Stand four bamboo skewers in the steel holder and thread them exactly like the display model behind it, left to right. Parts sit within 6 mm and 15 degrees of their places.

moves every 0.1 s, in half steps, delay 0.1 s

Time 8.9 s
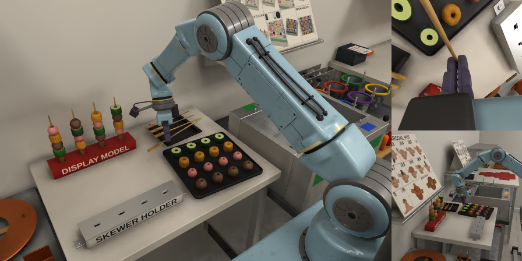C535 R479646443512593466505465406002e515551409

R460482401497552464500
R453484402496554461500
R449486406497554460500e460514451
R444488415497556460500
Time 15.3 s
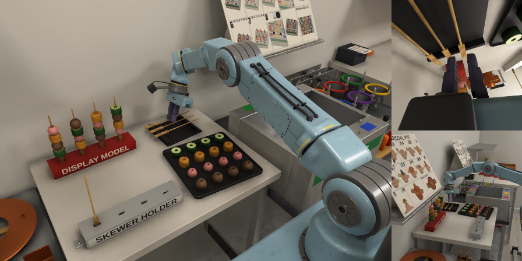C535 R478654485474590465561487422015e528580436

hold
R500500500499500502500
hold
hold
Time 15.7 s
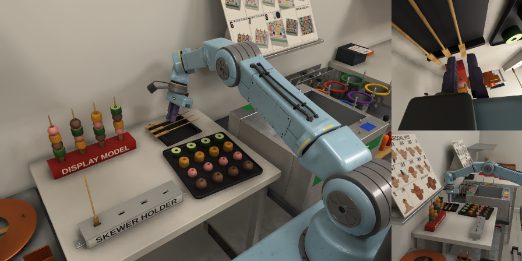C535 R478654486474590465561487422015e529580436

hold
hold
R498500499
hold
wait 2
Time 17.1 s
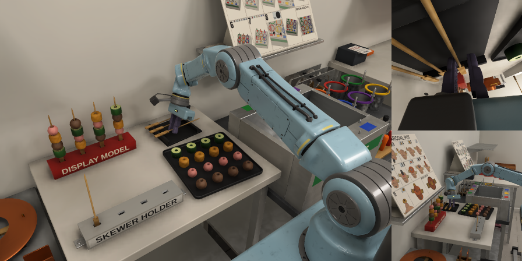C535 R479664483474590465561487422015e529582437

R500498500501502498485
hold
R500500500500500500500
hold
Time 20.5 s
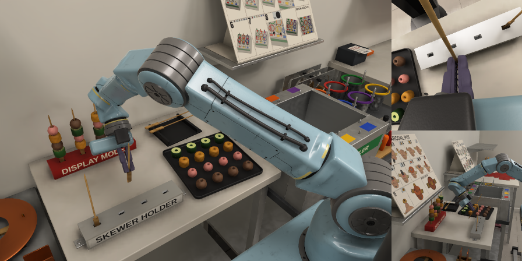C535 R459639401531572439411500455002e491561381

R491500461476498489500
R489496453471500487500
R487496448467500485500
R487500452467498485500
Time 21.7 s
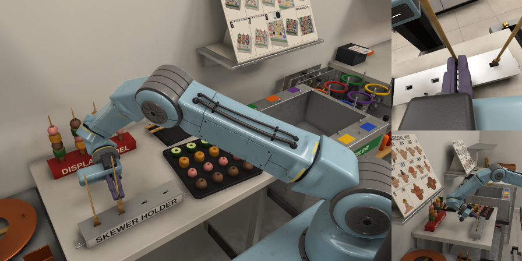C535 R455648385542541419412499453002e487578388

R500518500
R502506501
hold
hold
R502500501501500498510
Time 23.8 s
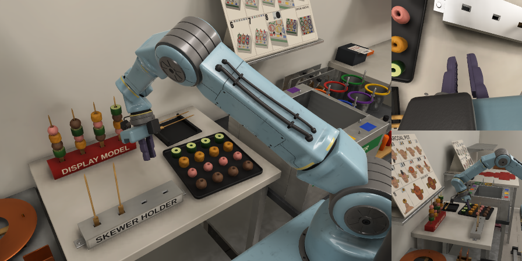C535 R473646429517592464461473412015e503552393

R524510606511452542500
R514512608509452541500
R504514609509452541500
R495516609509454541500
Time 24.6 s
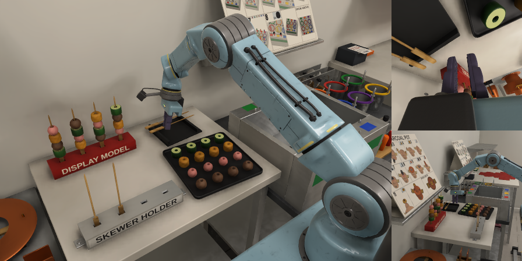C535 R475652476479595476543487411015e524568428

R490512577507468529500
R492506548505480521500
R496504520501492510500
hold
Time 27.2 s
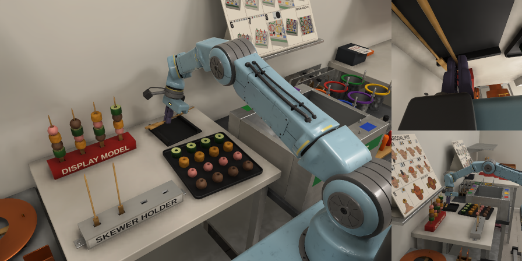C535 R476655486483597484555496417002e520569426

R528464406496552457500
R527476401493554458500
R521476398493556458500
R514478398492554459500
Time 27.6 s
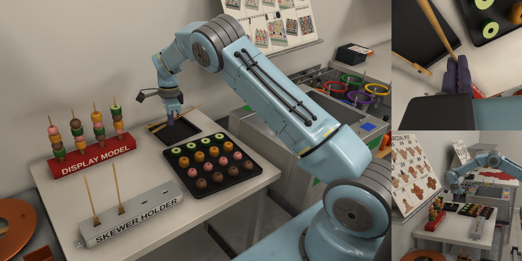C535 R481648469505599485523484404002e512559413

R507480399492554459500
R495482400492556459500
R486484397492556459500
R477488399493556458500
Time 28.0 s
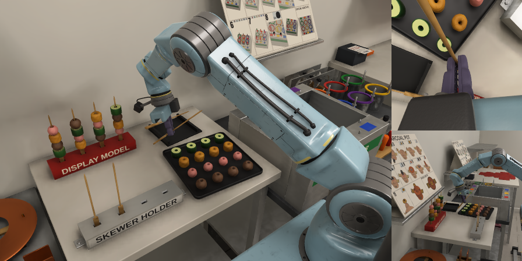C535 R482642444527592472471480406002e501555395

R470488400492554459500
R463490400492554459500
R461490404493552462500
R466492420495544468500
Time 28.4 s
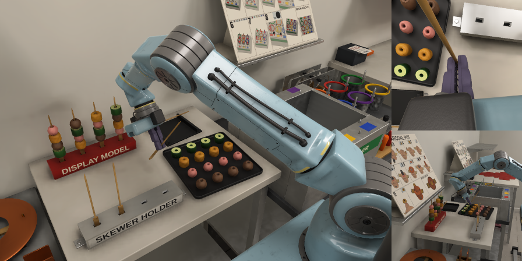C535 R475640422538581455432491427002e494560385

R475492441495532477500
R488496468498518487500
hold
hold
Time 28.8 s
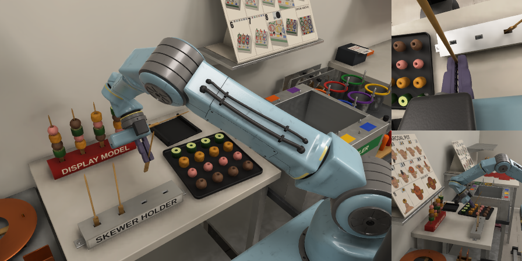C535 R470639412539574445418501443002e492561382

hold
hold
R499500488493500496500
R498500474484500491500
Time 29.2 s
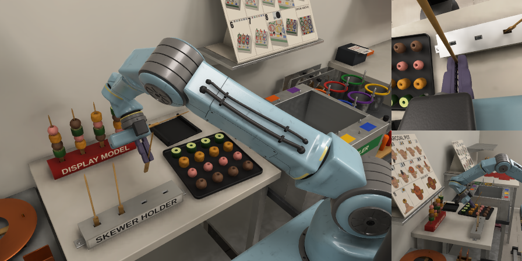C535 R470639412539574445418500443002e492562382

R497500460476498485500
R495498450472498480500
R495498447470498479500
R494498449472500480500
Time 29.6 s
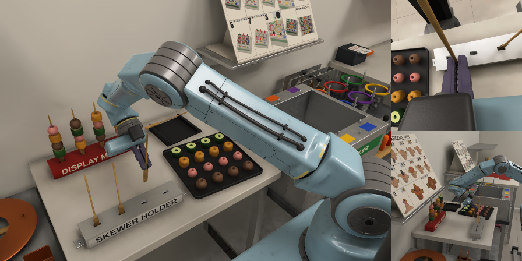C535 R470639402547558433419500442002e491566385

R496506461479500484500
R497516471485500490500
R499522486491500495500
R499522497
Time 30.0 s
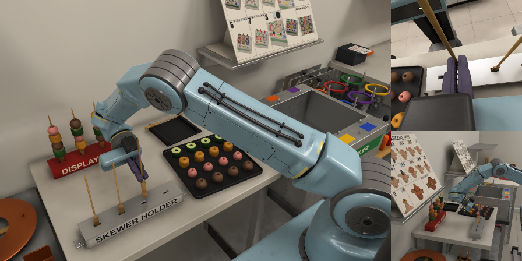C535 R469641394553542426419500442002e490570388

R500524500
R500528500
R500532500
R501532503
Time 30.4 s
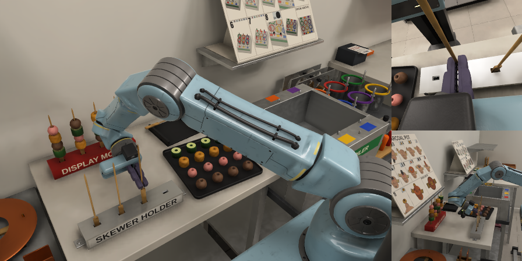C535 R469645394553542426419499442002e489574388

R502518501
R502506501
hold
hold
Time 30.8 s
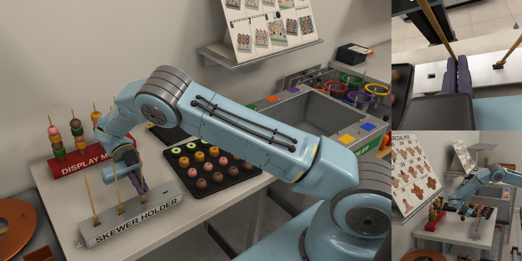C535 R469650394553542426419499442002e487577388

R502500501501500498510
R502500501501500498509
hold
hold
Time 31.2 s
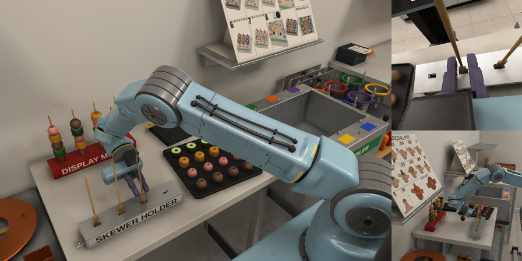C535 R469650395553542426419500442015e487577388

R499496506504500505500
R495490518513500509500
R490482531524500518500
R482476545538498530500e504450459
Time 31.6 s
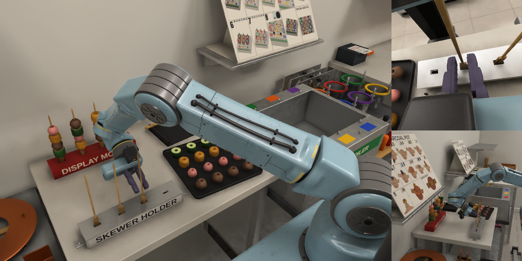C535 R468648398550552431419500442015e487574385

R487476561542490541500
R509486575533476545500
R530496587524462545500
R542502591517454544500
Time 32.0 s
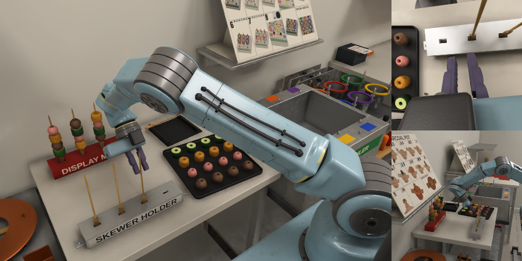C535 R468644411538578451428492431015e489565380

R543504592513452543500
R544506595513450543500
R538508598513450543500
R526508598513450543500
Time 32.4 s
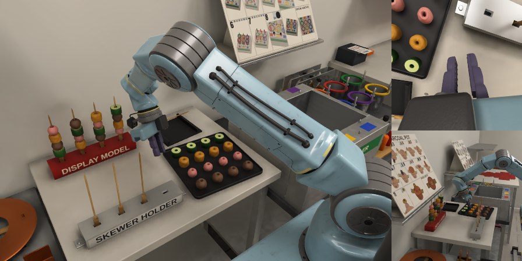C535 R478645434522594473466481408015e498554387

R516510604514450546500
R506510603513450543500
R496514607513450543500
R485514608512452541500
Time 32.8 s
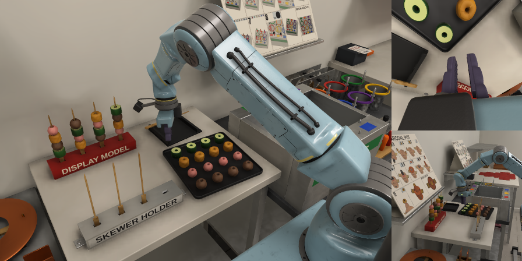C535 R480647454502599485504485401015e506551398

R477514606512456541500
R472514603510458540500
R470516606510456540500
R469516604511456538500
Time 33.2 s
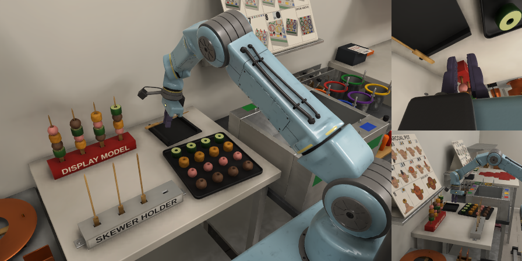C535 R475650477477597489539499408015e517558417

R471512591510462535500
R478510574507470529500
R487506545504482518500
R493504517502492508500
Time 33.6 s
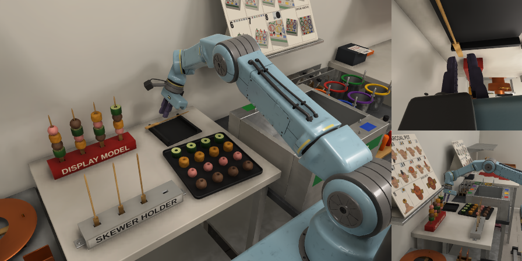C535 R470653496458590486561516422015e527578435

hold
hold
hold
hold
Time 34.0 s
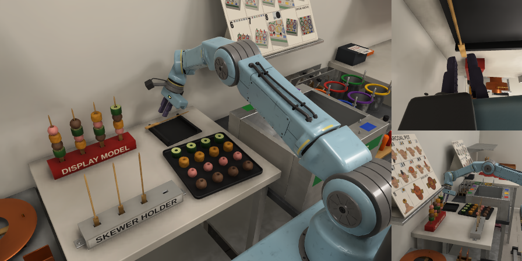C535 R470653496457589486561517423015e528579435

hold
hold
hold
hold
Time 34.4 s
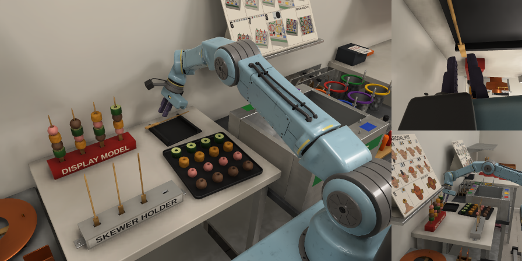C535 R470653496457589486561517423015e528579435

hold
hold
hold
R499522502
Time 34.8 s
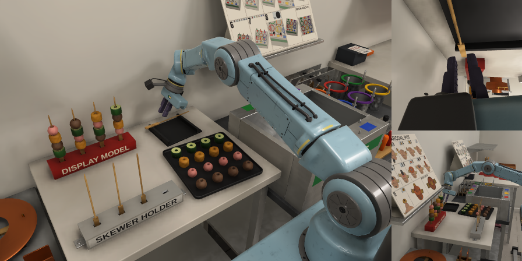C535 R470653496457589486561517423015e528579435

R498542504
R499552502
R500544500
R500526500
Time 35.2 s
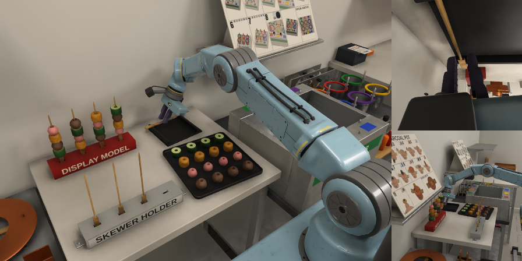C535 R469663496457589486561517423015e527585437

hold
hold
R500500500500500500485
hold
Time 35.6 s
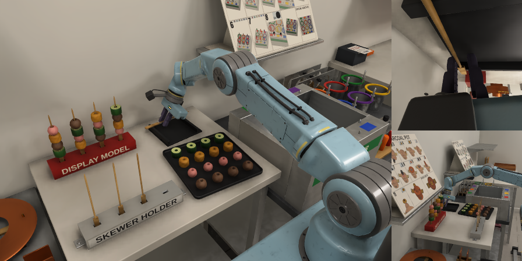C535 R469664496457589486561517423015e527586437

hold
hold
hold
hold
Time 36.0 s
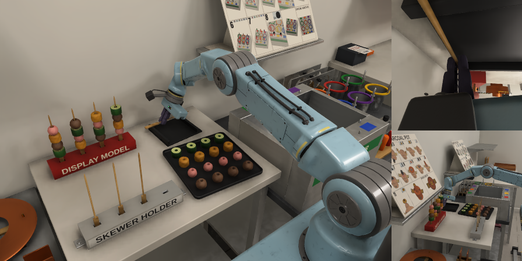C535 R469664496457589486561517423002e527586437

hold
hold
hold
hold
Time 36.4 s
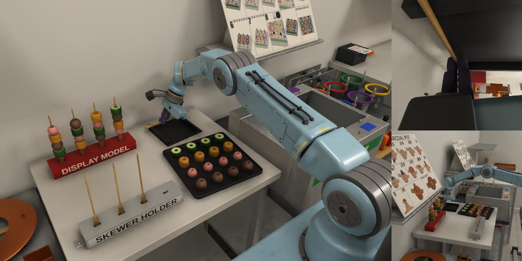C535 R469664496457589486561517423002e527586437

R501478498507502490500
R506456494513508480500
R512440474512520465500
R524440456509532455500
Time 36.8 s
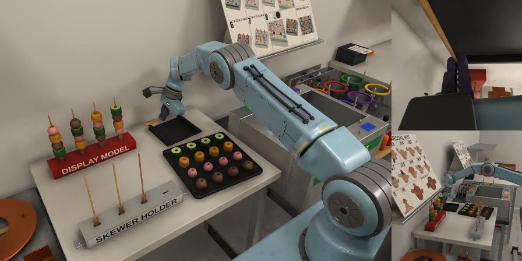C535 R471656494469595495558514420002e522576430

R530450437501544453500
R537464424494550456500
R537476420491552459500
R535476414491554459500
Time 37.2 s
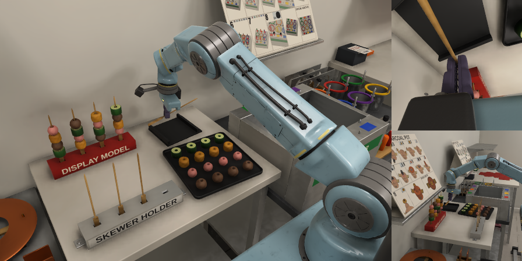C535 R477648482496600499534500406002e513565417

R528478411491554459500
R523480408489554458500
R515484401488552459500
R508486397490552460500
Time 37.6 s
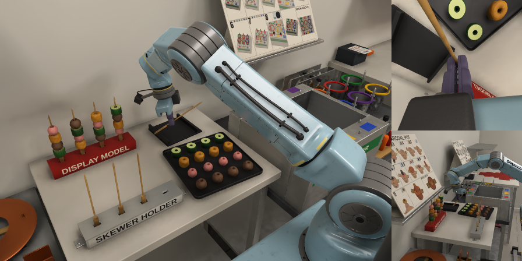C535 R482643460526596486488489401002e501560399

R501488394491552459500
R494490390490552460500
R490490388490552460500
R491490391489550462500
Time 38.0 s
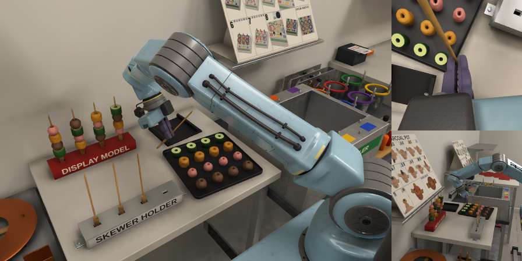C535 R482640436543584467449493414002e494562388

R491492411492542468500
R492494434495532477500
R495498463496516486500
hold
